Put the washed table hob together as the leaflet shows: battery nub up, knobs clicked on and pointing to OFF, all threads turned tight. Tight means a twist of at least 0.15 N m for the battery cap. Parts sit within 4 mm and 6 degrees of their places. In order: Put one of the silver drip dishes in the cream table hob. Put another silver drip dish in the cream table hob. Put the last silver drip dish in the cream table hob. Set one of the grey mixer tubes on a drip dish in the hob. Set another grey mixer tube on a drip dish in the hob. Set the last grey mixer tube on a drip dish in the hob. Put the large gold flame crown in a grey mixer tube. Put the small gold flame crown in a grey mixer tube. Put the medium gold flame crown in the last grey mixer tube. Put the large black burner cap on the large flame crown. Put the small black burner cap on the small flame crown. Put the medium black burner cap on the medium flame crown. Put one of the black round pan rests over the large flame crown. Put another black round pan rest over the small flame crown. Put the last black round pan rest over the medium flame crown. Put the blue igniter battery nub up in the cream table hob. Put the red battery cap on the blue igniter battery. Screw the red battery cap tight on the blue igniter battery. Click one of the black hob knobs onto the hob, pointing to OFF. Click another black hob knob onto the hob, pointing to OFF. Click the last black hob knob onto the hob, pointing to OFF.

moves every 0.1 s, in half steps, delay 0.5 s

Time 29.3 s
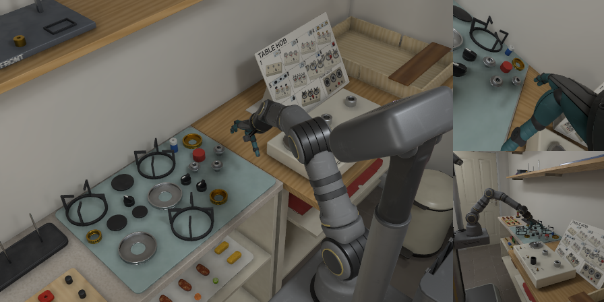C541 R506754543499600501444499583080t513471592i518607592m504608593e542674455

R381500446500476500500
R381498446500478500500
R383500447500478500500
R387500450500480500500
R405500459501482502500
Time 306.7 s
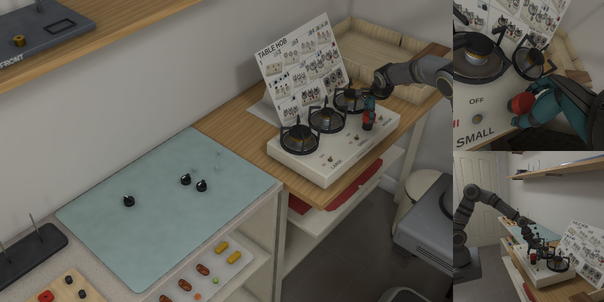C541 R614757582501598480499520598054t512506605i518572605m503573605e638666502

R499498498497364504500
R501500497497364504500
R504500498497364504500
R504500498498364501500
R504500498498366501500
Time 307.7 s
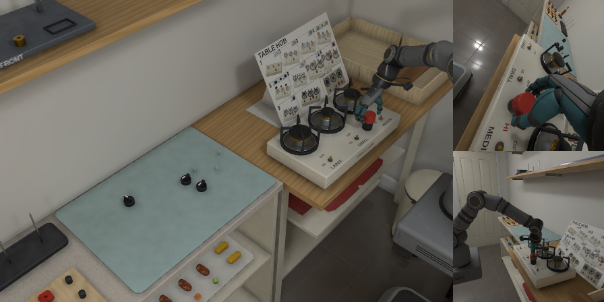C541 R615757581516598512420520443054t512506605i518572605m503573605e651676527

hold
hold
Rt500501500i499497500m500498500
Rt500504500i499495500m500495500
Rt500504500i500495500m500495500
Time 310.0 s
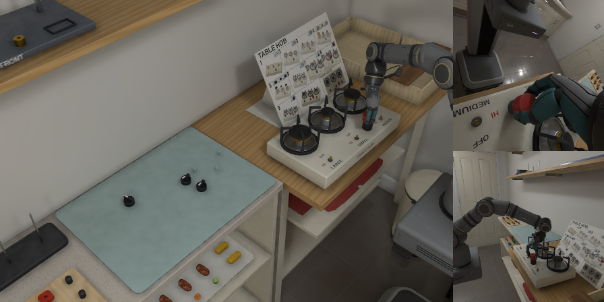C541 R615757581507598518465519408034t513515605i518562605m503564605e649680531

R499500507502624499500
R500500509502624499500
R502500508500624500500
R505500509500624500500
R506500508499624498500
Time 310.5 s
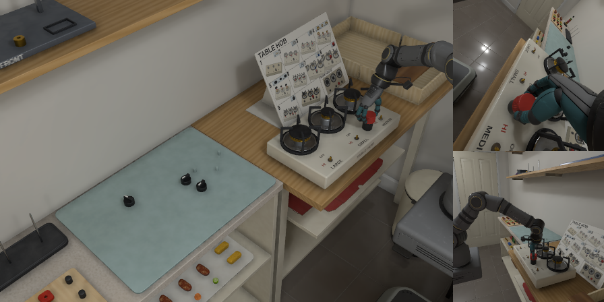C541 R614757581518598505407519469034t514515605i518562606m503563605e652671522

R505500506501624497500t499521494
R507500505501622497500
R509500504502622499500
R509500504502624499500e421516459
R510500502501624497500
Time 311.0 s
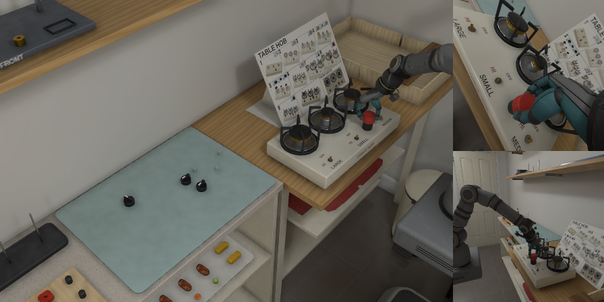C541 R614757581515598488421519558034t514515605i518562606m503563605e650665510

R510500502501624497500
R509500500499624498500t498521495m501491498
R509500500499624498500
R508500498499624498500
R509500495499622498500
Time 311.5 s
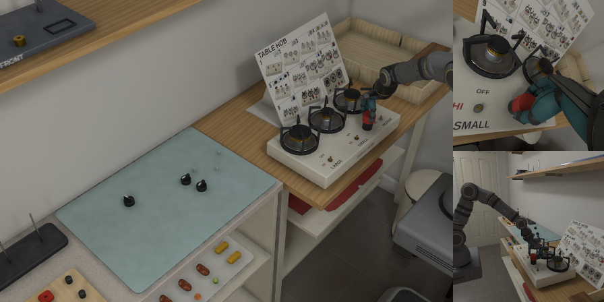C541 R613757582501598481490519598034t514515604i518562606m503563605e641665503

R506500495499622498500
R505500493497622499500
R504500494498622501500
R503500492498622501500
R501500493498622501500
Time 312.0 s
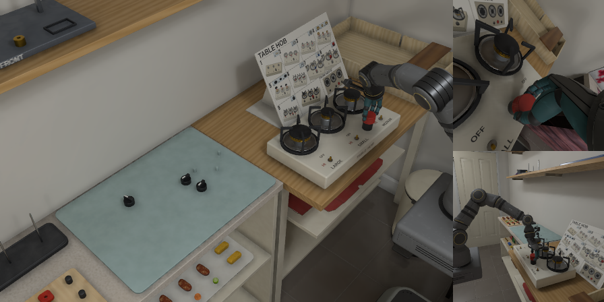C541 R614757583485598488574519565035t513514605i518561606m504563605e622675500

R499500494498622501500
R499500494498620501500
R497500495501604502500
R498500496501582502500
R496500497501552502500
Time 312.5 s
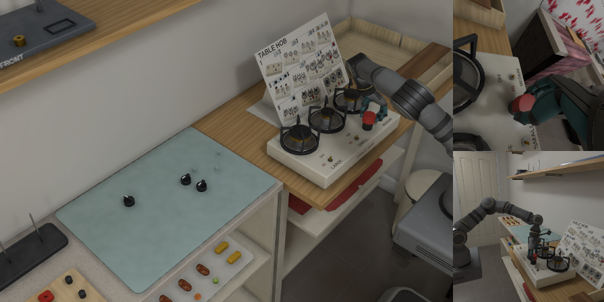C541 R615757583482598505596519478035t513514605i518561606m504563605e614688509

R497500499
hold
hold
Rt499518496i499489497m500494499
R498498501t500507499i500496499m500498499
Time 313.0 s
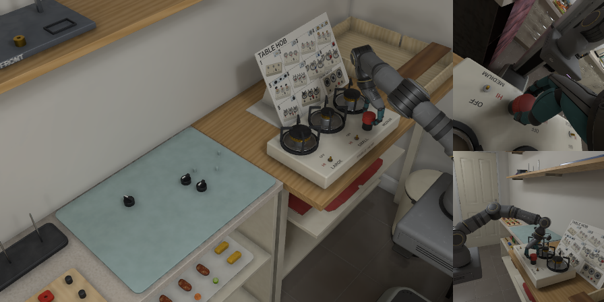C541 R615757582492598517543519412035t513514605i518561606m504563605e617694520

Rt500499500i500501500m500501500
R498498501500494500500t500499500i500501500m500501500
R498498501500474500500t500498500i500501500m500501500
R500500500502448499500t499498500i500502500m500502500
R501500502503416501500t499495500i500506500m500505500e480490465
R502500504501390502500t500492500i499511500m500509500
R503498505500376500500t500495500i499509500m500507500
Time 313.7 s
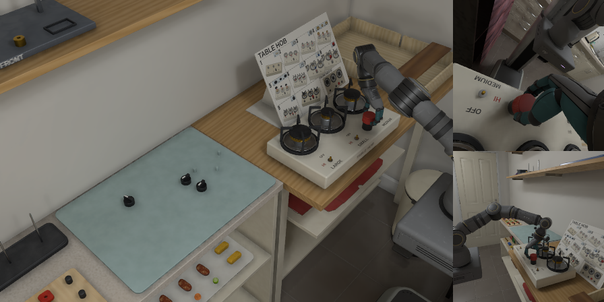C541 R615757582493598517537519409037t513513605i518562605m504564605e617694521

R500498504500370500500i500504500
R500498504502368499500m500501500
R498498505502368499500
R498498505502368499500
R497500504501370497500
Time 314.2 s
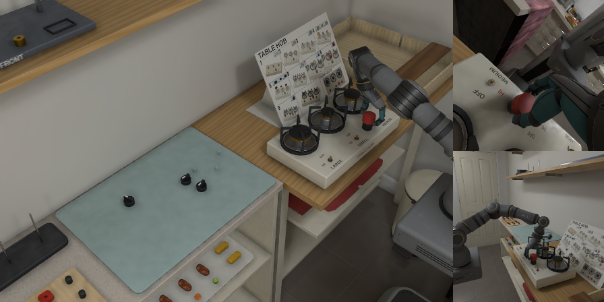C541 R615757582484598511579519441052t513506605i518572606m504571606e614691513

R496500502502370499500
R496500502500370500500
R496498502500370500500
R498498501500370500500
R497498499500370500500
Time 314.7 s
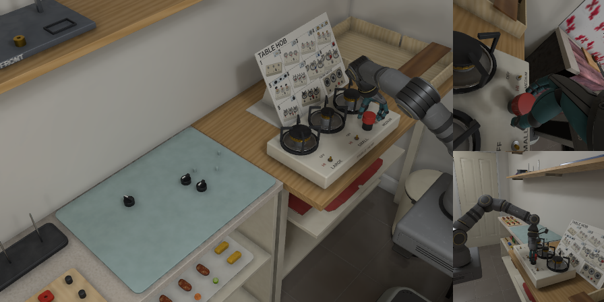C541 R615757582482598493591520535055t513505605i518574606m504573606e618679501

R497498499501370502500
R497498499501372502500
R499496498501374502500
R499498498499372503500
R499498498499370503500
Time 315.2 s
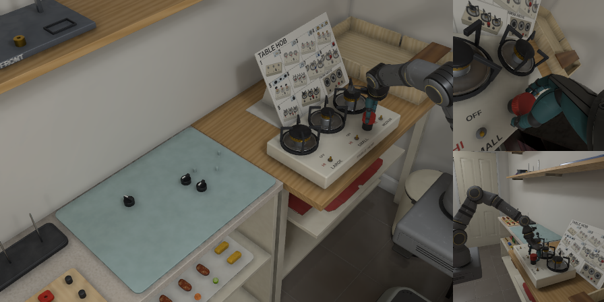C541 R614758582497598480519520596055t513505605i518574606m504573606e636667501

R497498499497370504500
R499498498497370504500
R499500498497370504500
R501500497497368504500
R503500496498368501500
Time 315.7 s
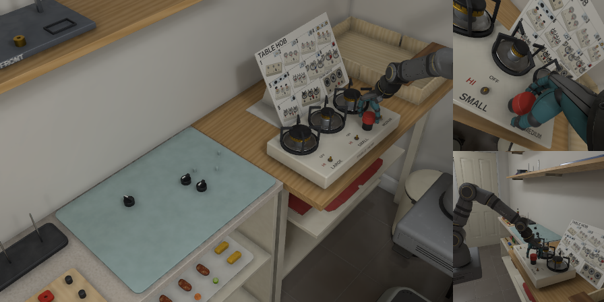C541 R614758581516598487430520569055t513505605i518574606m504573606e650665510

R505500497498370501500e484546553
R505500497498370501500
R504502500498372501500
R503500501500388500500
R503500501500412500500
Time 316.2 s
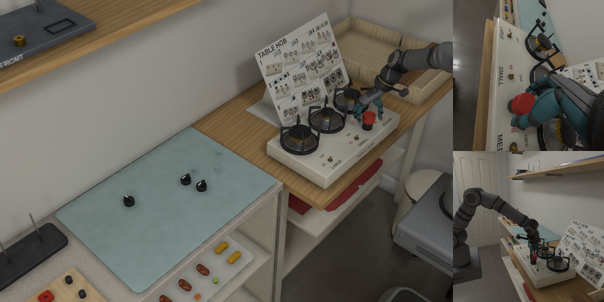C541 R614757581519598505405520477055t513505605i518574606m504573606e653672523

R502500499500446500500
R500500500499474498500
R500500500
hold
hold
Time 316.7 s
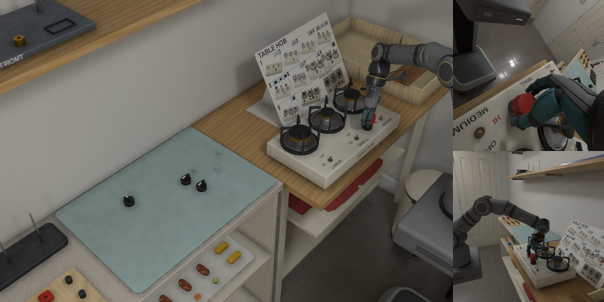C541 R615757581508598517457519412055t513505605i518574606m504573606e649680531

Rt500504500i500496500m500495500
hold
Rt500504500m500495500
Rt500504500i500496500m500495500
Rt500504500i500496500m500495500
Rt500504500i500496500m500494500
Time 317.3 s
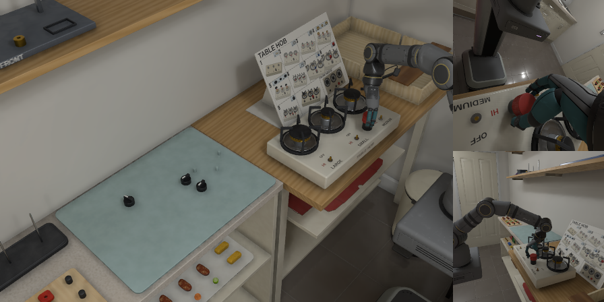C541 R615758581504598518480519404055t513505605i518574606m504573606e648682532

Rt500504500i500495500m500499500
Rt500504500i500495500
Rt500499500i500494500
Rt500503499i500497499m500497499
Rt501512498i499492498m500494498
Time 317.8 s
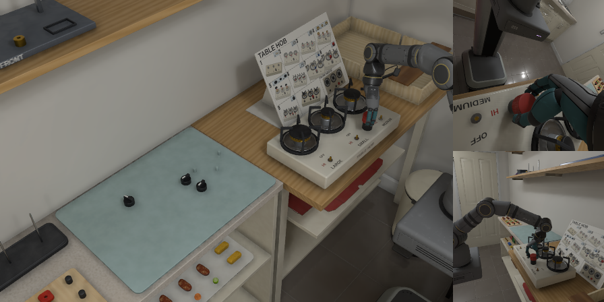C541 R615758581504598518480519404042t513511605i518567606m504565606e648682532

Rt501514498i499492498
R500498500500510500500t501514498i499491498m500494499
R500498500501532502500t501515497i499490498
R498498501501560502500
R498498501500590500500
R496498502500610500500t501515497i500489498m500493498
R496498502500620500500t501517496i500488497
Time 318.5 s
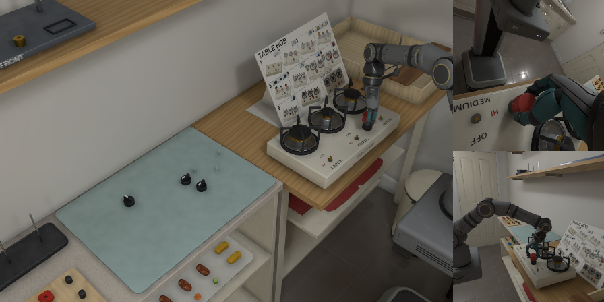C541 R615758581505598518480519404036t513514604i518563605m504564605e648682532

R497498504500622500500t501519496i499486497m500492498
R498498505500622500500t501520496
R498498505500622500500
R501500506502622499500t501520495
R501500506502622499500
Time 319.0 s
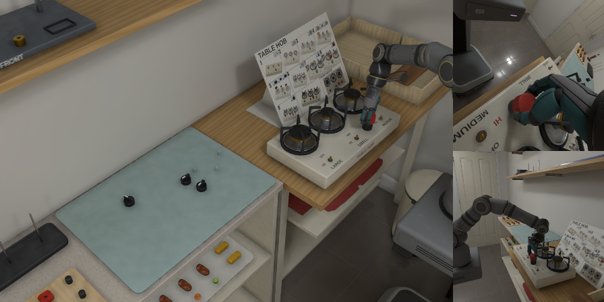C541 R615758581512598515437519425036t513515604i518563605m503564605e651678529

R503500505502622499500
R504500507500622500500
R505500506500622500500
R505500506500622500500
R506500504501622497500
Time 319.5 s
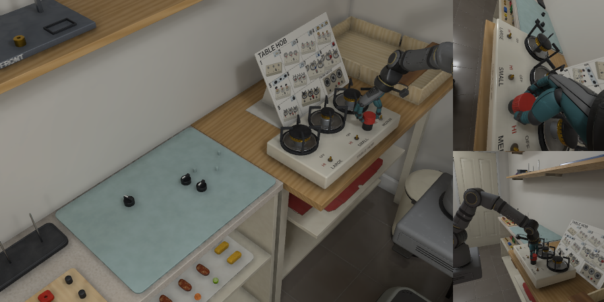C541 R614758581519598498402519507035t513515604i518563605m503564605e653669518

R506500504501622497500
R506500504501622497500e413522461
R508500503501622497500t498519496i499484497m501491498
R507500501501622497500
R509500500499622498500
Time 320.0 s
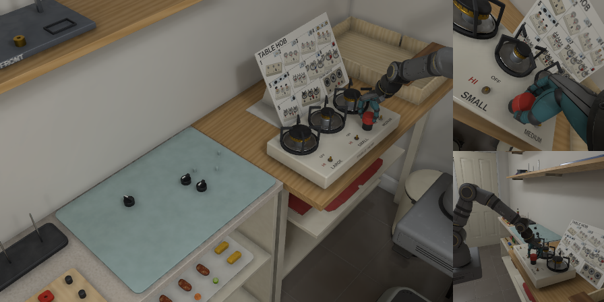C541 R614758582508598483456519588035t514516604i518563605m503564605e645664506

R508500498499622498500
R507500496499622498500
R506500495499622498500t499522495i499487497m500494499
R504500495497622499500
R504502494497622499500
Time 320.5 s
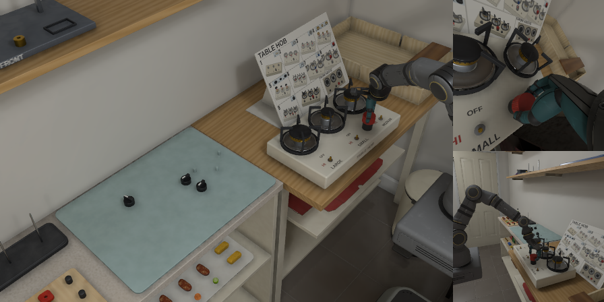C541 R614758582490598483545519587035t513514605i518562606m503563605e627671499

R504502494498622501500
R503502492498622501500
R501500493498622501500
R499500494498622501500
R499502494498612501500
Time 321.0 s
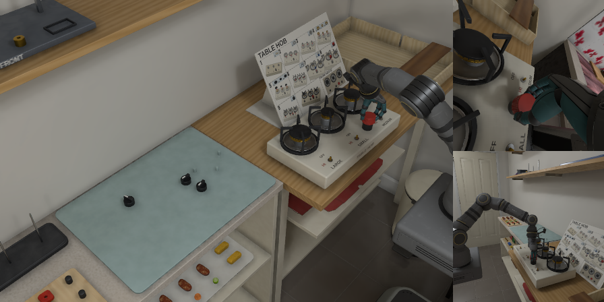C541 R615758583481598498597519515035t512514605i518562606m503563606e615684505

R498500496498594501500
R498500496500568500500
R499500498501538502500
hold
hold
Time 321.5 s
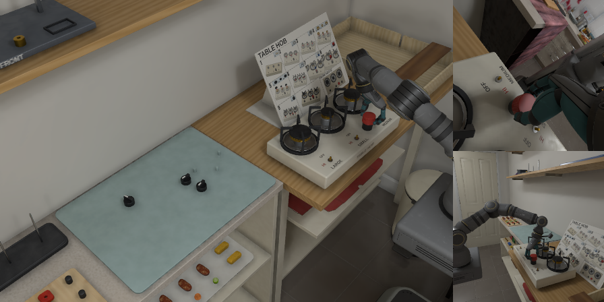C541 R615758582487598514569519430035t512514605i518562606m503563606e616693517

hold
Rt501512498i499493499m501496499
Rt500501500i500499500m500499500
R500498500t500499500i500501500m500501500
R500498500500494500500t500499500i500502500m500502500
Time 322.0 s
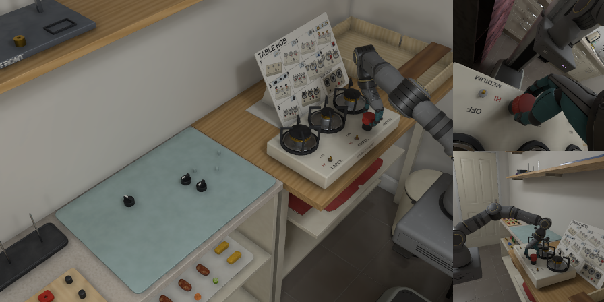C541 R615758582493598518536519409035t512514605i518561605m503563606e617694520

R500498500500476500500t500499500i500502500m500503500
R500500500500450500500t500498500i500503500m500503500
R501500502500416500500t500493500i500508500m500507500e482492469
R502500504502390499500t500491500i500509500m500507500
R501498506502376499500t501495500
R500498504500370500500t501499500
R500498504500368500500
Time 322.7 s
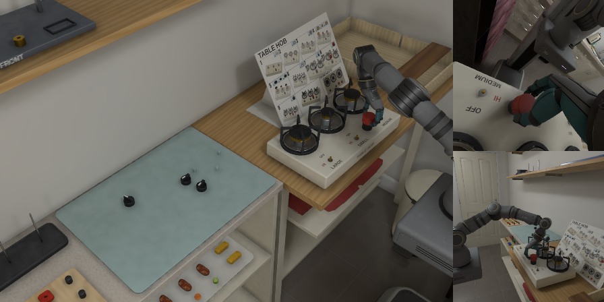C541 R615758582491598517544519412041t512511605i518564606m503566606e617693519

R500498504500368500500t500501500
R498498505502370499500
R497500504502370499500
R496500502502370499500
R496500502502368499500
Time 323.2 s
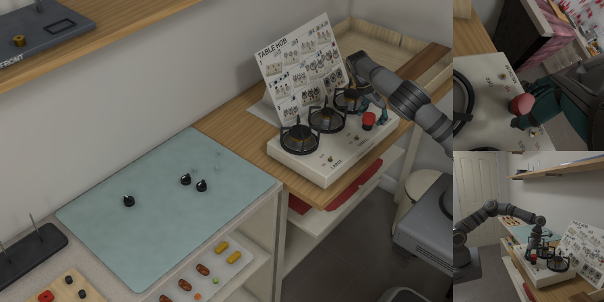C541 R615758582482598507592519467056t513504605i518573606m503573606e614689511

R496500502500370500500
R496500500500370500500
R496498500500370500500
R497498499501370502500
R500496500501372502500
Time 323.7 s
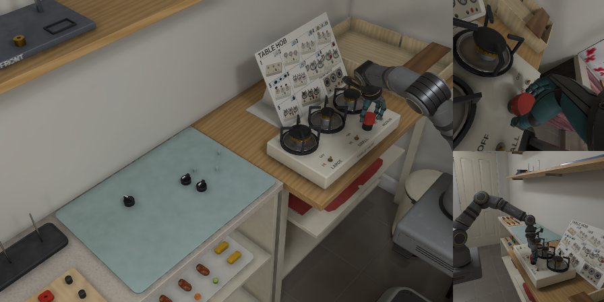C541 R614758582486598486571519568055t513505605i518573606m503573606e624673499

R500496500501374502500
R497496499501372502500
R497496499499370503500
R498498496497370504500
R499500498497370504500
